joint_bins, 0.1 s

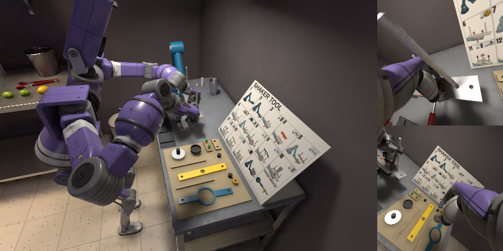R joints 112 78 -62 131 80 -81 43, 435 -253 307, 0 0 -100, 99 17 0, 11, tips 15 29 124, 15 65 125, 6 43 74, -10 40 66. L joints 97 24 -73 101 37 -107 93, 556 72 166, 0 0 -100, -87 -50 0, 24, tips 16 -20 124, 15 -74 126, 6 -43 74, -10 -40 66. Torso joints 433. Base. Camera 303 -792 796, 19 73 -65, 97 -25 -1

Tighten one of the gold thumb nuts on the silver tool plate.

128 128 128 128 128 128 128 29 128 128 128 128 128 128 128 128 128 128 128 128 128 128 128 128 128 128 128 64 128 128 128 128 128 128 128 128 128 128 128 128 128 128 128 128
